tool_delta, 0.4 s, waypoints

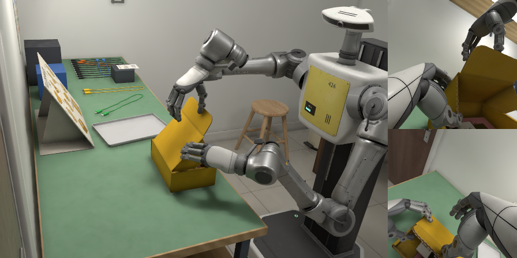R 20 472 1061, 6 100 3, -85 7 -53, 68, tips 12 10 134, 25 93 136, 7 94 135, -11 94 131. L 48 588 1011, -58 46 67, 79 50 35, 57, tips 13 -16 133, 26 -87 135, 7 -90 135, -10 -93 132. Base. Camera 1510, 3 44 90, 100 -7 0

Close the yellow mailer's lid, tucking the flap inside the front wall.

R502490507500500500504t499496500i500500500m500500500r500500500 L498501501499500499485t494484498i499509499m499510499r500504500 B500500500
